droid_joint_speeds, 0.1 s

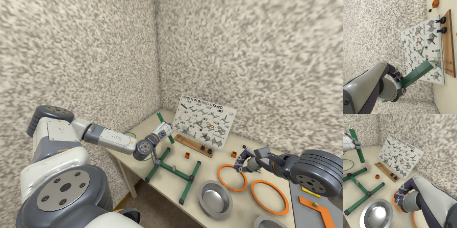R joints 74 31 -75 114 62 -65 60, 484 43 1097, -17 30 -94, 87 49 0, 0, tips 16 41 123, 24 50 125, 6 49 124, -10 41 61, -21 40 55. L joints 82 90 -121 130 -41 -62 64, 491 441 1070, 65 66 -37, -75 52 -40, 15, tips 15 -31 124, 24 -60 125, 6 -61 125, -10 -43 56, -22 -42 51. Torso joints 789. Base. Head 42 34. Camera 116 60 1520, 62 56 -55, 67 -74 0

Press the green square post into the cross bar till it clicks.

[0.00, 0.00, 0.00, 0.00, 0.00, 0.00, 0.00, 1.00, 0.000, 0.000, 0.000, 0.000, 0.000, 0.000, 0.000, 0.000, 0.000, 0.000, 0.000, 0.000, 0.000, 0.000, 0.000, -0.36, -0.13, -0.23, 0.19, -0.88, -0.32, -0.18, 1.00, 0.000, 0.000, 0.000, 0.000, 0.000, 0.000, 0.000, 0.000, 0.000, 0.000, 0.000, 0.000, 0.000, 0.000, 0.000, 0.000, 0.000, 0.000, 0.00, 0.00, 0.00]
